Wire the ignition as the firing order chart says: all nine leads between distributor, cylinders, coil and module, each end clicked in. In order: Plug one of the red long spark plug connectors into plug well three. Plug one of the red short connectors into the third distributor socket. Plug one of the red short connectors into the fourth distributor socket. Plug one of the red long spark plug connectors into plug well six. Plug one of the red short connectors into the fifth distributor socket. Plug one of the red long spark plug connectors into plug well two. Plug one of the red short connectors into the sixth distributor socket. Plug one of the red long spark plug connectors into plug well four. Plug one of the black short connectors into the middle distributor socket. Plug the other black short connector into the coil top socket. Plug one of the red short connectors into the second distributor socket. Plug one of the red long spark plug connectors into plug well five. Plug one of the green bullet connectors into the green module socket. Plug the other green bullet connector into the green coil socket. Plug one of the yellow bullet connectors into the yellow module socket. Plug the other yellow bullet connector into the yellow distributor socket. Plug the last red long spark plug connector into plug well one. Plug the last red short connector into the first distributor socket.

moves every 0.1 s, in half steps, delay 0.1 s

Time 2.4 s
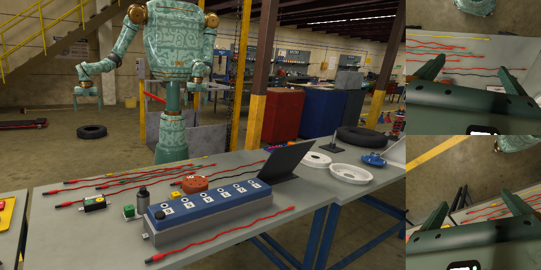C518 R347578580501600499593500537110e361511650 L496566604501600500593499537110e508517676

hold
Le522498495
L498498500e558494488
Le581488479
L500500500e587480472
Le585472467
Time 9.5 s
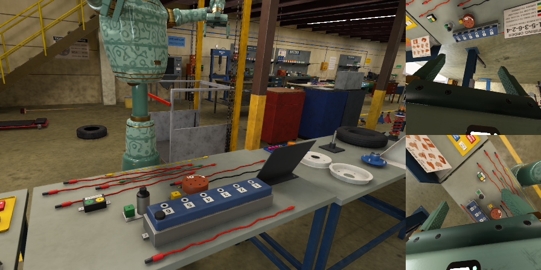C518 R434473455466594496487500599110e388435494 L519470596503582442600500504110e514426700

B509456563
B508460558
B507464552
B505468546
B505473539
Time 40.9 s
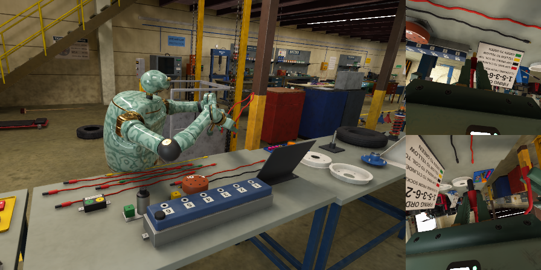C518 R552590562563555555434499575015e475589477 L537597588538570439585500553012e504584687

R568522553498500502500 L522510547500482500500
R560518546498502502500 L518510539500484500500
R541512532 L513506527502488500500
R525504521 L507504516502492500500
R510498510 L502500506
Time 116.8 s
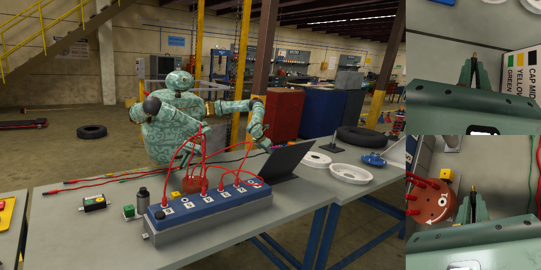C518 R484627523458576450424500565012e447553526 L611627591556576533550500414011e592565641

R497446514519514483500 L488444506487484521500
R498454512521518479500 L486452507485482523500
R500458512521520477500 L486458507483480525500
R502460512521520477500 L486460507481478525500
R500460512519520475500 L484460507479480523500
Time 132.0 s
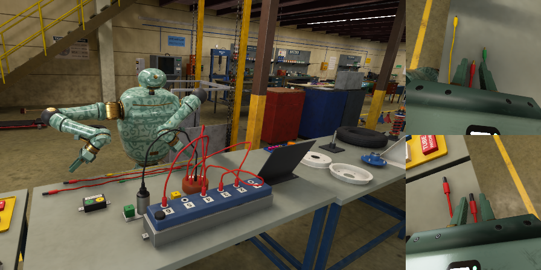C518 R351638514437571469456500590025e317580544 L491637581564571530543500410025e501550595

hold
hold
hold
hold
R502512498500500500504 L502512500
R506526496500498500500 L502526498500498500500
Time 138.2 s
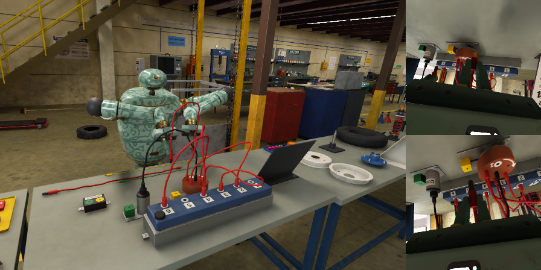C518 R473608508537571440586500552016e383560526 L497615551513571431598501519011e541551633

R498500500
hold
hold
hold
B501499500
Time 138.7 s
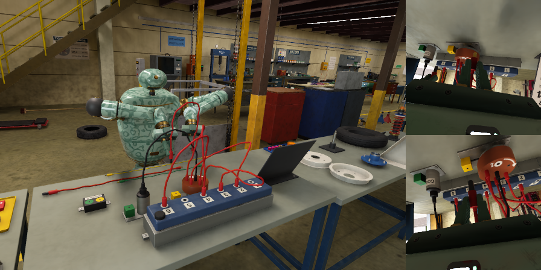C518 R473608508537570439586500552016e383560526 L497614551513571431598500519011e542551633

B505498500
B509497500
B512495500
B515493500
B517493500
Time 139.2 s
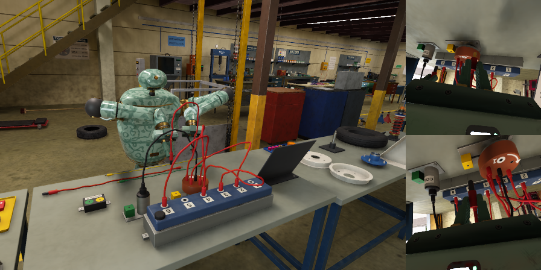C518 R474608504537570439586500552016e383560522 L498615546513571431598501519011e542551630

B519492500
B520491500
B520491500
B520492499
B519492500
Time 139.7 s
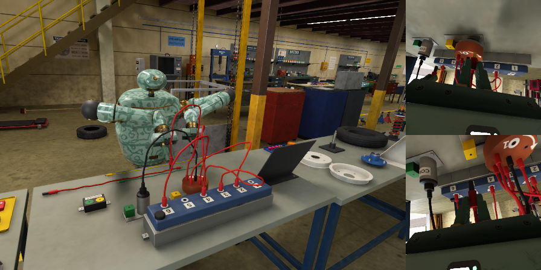C518 R475608492537570439586500552016e385560511 L499614535513571431598500519011e543551618

B517493500
B514494500
B511495500
B508497500
hold
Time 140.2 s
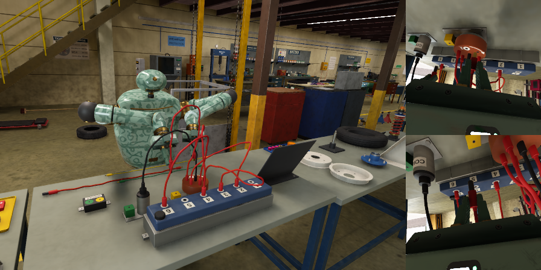C518 R476608484537570439586500552015e386560502 L500614526513571431598500519011e545551609

hold
hold
hold
hold
hold
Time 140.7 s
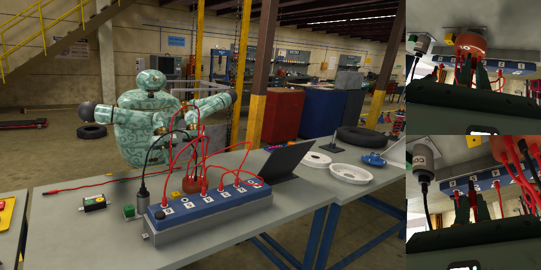C518 R476608483537570439586500552015e386560501 L501614526513571431598500519011e545551608

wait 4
R500498500
R504500496 L502500498
R510502488 L504502494
R519506473 L507506484
R526508459 L511508476
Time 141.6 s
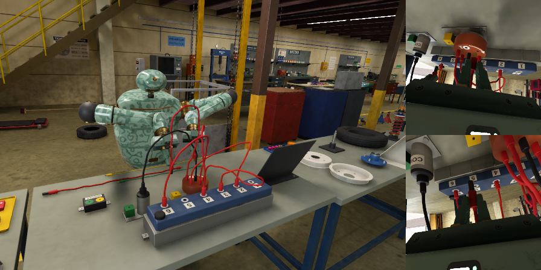C518 R478608482537570439586500552015e387560501 L501615525513571431598500519011e545552608

R532510449500500500500 L515510467
R536512443 L514512461
R536512439 L514514457
R535512437 L514514457
R536512441 L514512461
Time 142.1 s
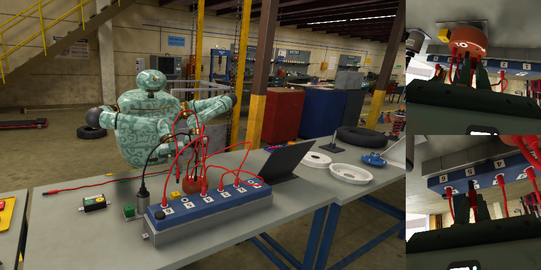C518 R487612468536571439586500551015e394567501 L505618516513571431598500519011e544555603

R534512445 L515512463
R526512455 L511514472
R517514469 L507514480
R509508486 L504510490e496500492
R504504496e508498504 L500504498e498498492
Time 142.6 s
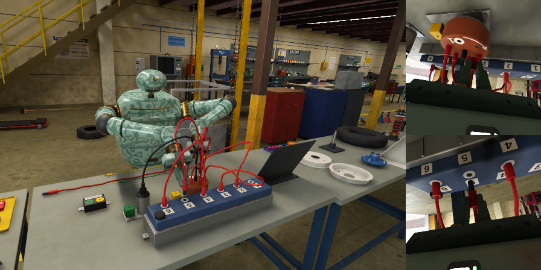C518 R495616454537570439586500552015e403573503 L508622507513571431598500519011e543560598

hold
hold
L500500502
R500500500
hold
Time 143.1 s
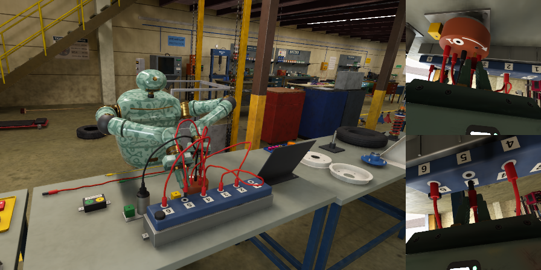C518 R495617453537570439586500552015e404573503 L509623506513571431598500519011e543559598

hold
hold
hold
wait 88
R496502502 L500500500
R496504504 L500502502
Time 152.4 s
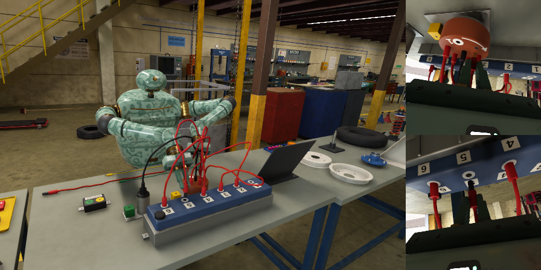C518 R495617453537570439586500552015e404573503 L509623506513571431598500519011e543560598

R496506502 L498504502498500498500
R498508502 L500506502
R500510502 L500510500500500500500
R500512502 L498512500
R500514502 L498514502
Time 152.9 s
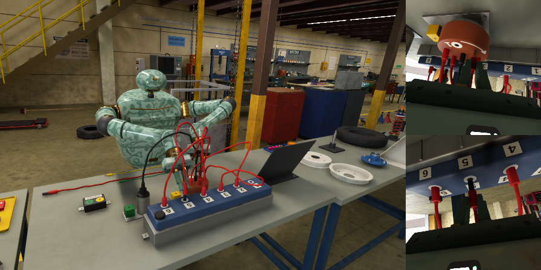C518 R495620453537570439586500552015e404574503 L509626506513570430598500519011e543561598

R498514502 L498514502
R498508500
R498504500
hold
R498500502500500502500
hold
L500502500
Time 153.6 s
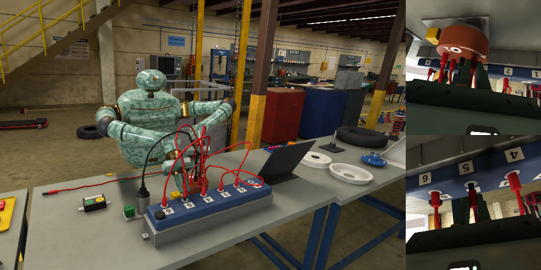C518 R495622454537570439586500552015e404576503 L509628506514570430598500519011e543563597

R498510500 L500508500
R500520500502500502500 L500514500502500500500
R500528500504500502500 L500518498504500502500
R500536498506500504500 L500522498506500502500
R500532498506500504500 L500522498
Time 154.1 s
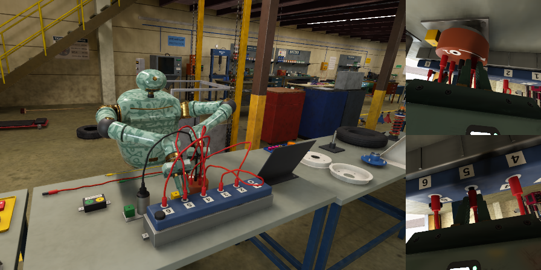C518 R495624454537570439586500552015e404577503 L509629506513571431598500519011e543564596

R500538498506500506500 L500526498506500502500
R500544498508500506500 L500530498
R500548496510500508500 L500534496510500504500
R500550496 L500536496
R500540498
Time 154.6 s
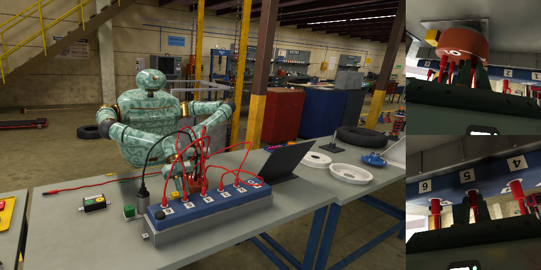C518 R495626453537571440586500552016e406579503 L509629506514570430598500519011e543565596

R500530498504500504500 L500528498508500502500
R500518500502500502500 L500518500506500502500
R498516500 L500514500
R498514500
L500514498504500502500
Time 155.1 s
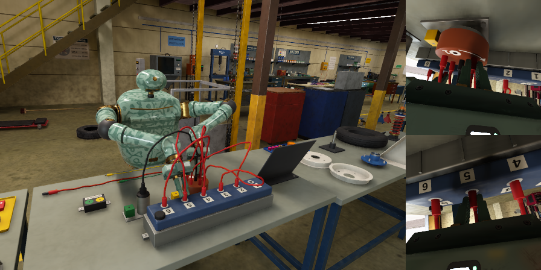C518 R495626453537571439586500552015e405579503 L509629506514570430598500519011e544565596

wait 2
R498504500502500502500 L500506500502500500500
R498496500500500502500 L500498500500500500500e498492500
L500496500
R498494500
R498494500498500500500
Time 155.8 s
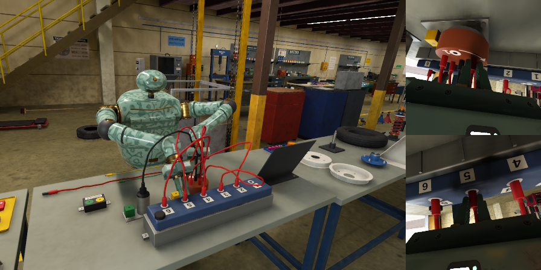C518 R495626453537571440586500552015e404579502 L509629506514570430598500519011e544564597

hold
hold
R498494500498500500513 L498496502498500500514
hold
hold
L500502500
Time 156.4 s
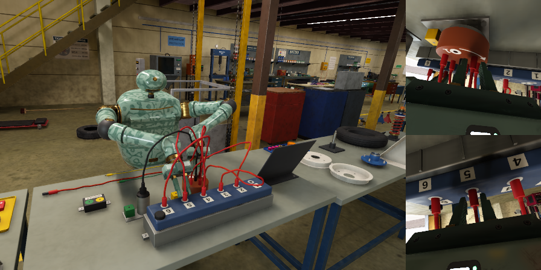C518 R495625453537571439586500552028e404578502 L509629506514570430598500519025e544563597

hold
R500502502
hold
R498496506 L498496506
R494490510e492486498 L496490512
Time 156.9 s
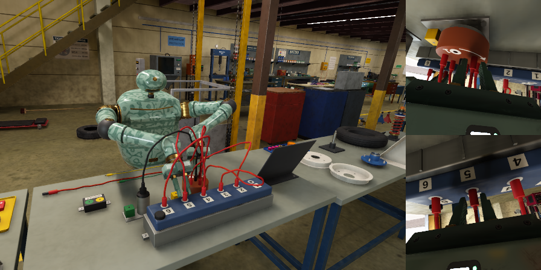C518 R495626453536571439586500552028e404578502 L509629506514570430598500519025e544564597

R487476521e484478495 L495476524
R481462531e474468495 L493460536
R476444541 L490446548
R468434549502500500500 L488438557502502500500
R462444554504496502500 L490444558508506500500
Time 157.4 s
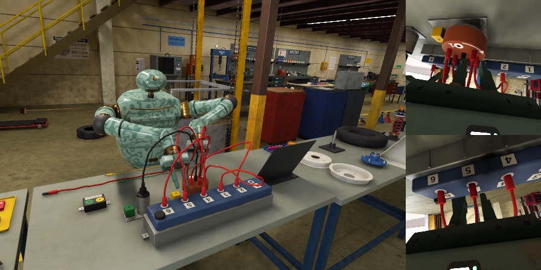C518 R491618460537570439585500552028e399571501 L507621514513570430598501519025e545558603

R458460550506492504500 L492458556514510499500
R454484546510490506500 L496482550520514501500
R452502542514486509500 L500500546526518503500
R449514538514484511500 L500512542528520503500
R447518536514482511500 L500516540530522501500
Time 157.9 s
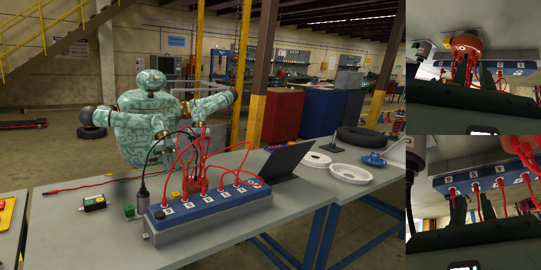C518 R479609473538576447581500559028e386564500 L506612528506579439600500509025e547550615

R448520538514482511500 L502516540530524499500
R448520538515482513500 L502514540530524499500
R448522538515482513500 L502516540530522497500
R447522536515482513500 L502516540530522495500
R447520536515482513500 L502516538532522495500
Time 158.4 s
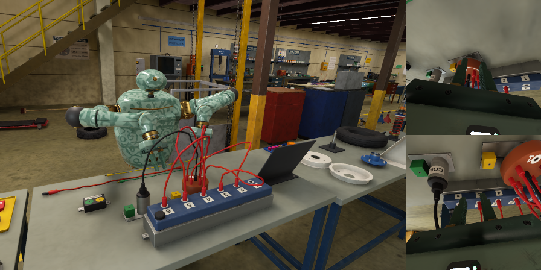C518 R465614483537585463570500571028e372566499 L506616539495593463599500487025e548550618

R447520536513482516500 L502516538530522493500
R447520536513482516500e466494505 L502516538530522493500
R449520536513482516500e470496505 L502514538528522491500
R453518536513480517500 L501512536526522489500
R455516532513478519500 L499512534524520489500
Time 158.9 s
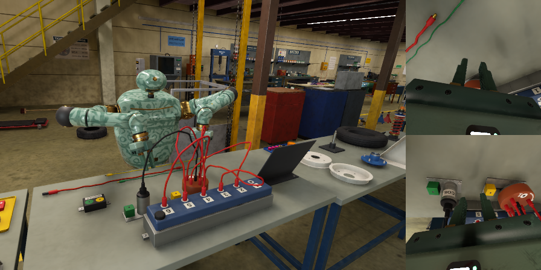C518 R451620493530593479557500582028e362566500 L506621549497600491594500466025e546548613

R459514528511476522500 L501512530522516491500
R463512526511474524500 L501510526520514491500
R467512523511474524500 L501510524518514491500
R467510523511474526500 L501510524516516489500
R467510521509474526500 L501510524516514489500
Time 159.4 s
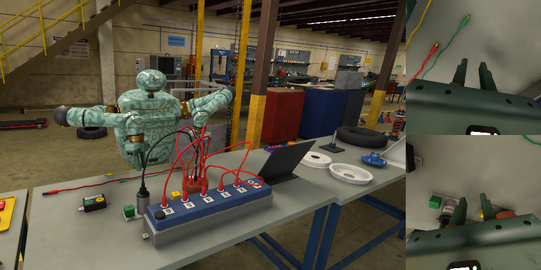C518 R440624500514599495537500593028e360566500 L507624557506599511587500451025e542546608

R467510521507474526500 L499508524516514489500
R469510523505474526500 L499508524516514489500
R469510523505474528500 L501510524516514489500
R469510523503474528500 L501510524516514489500
R469510523501474526500 L499510524516514487500
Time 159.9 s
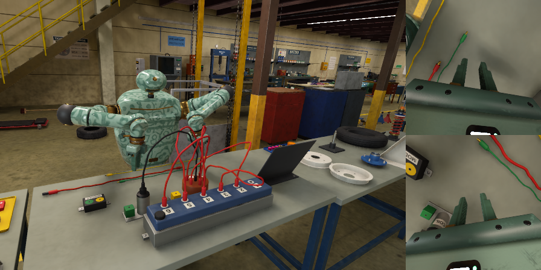C518 R431627506489599502512500599028e365563500 L507627563518596523580500440025e538545602

R469510523501474526500 L499508524514514487500
R467510521499474528500 L499508524514516487500
R469510521497474528500 L501510524514516487500
R469510523497474526500 L501510524513514485500
R471510523495474526500 L499508524513514485500
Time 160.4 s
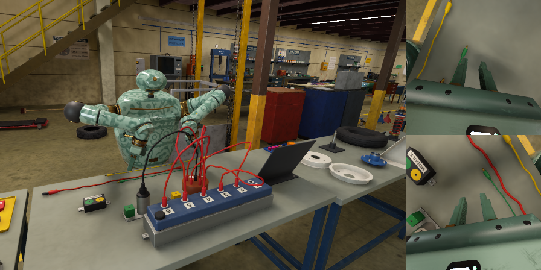C518 R423630512465594496487500599028e373560500 L507630570533589532570500429025e533543595

R469510523493474526500 L499508524513514485500
R471510523493474524500 L499510524511514486500
R471512523493474524500 L499510524511514486500
R471514523491476524500 L499510522511514486500
R473514523489476522500 L499514522509514486500
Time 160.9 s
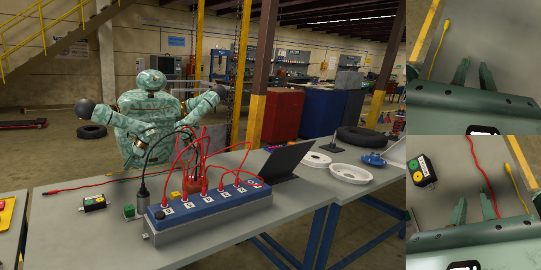C518 R414633518447582479463500593028e384557501 L507633576549579537560500420025e525543587

R477520519491480518500 L499520520508512490500
R483524515493486514500 L499524514506508492500
R490524510496490508500 L498522508504504494500
R496520504 L498518504502502498500
L498510502
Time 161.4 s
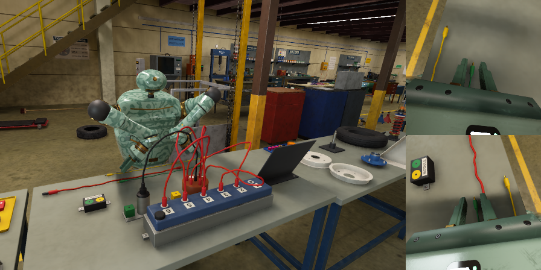C518 R409638522440571463448500585028e396559503 L507638580560571537552500415025e519547579

R498502502500500500500
Re498504498
hold
hold
R502512498498500500495 L502512498
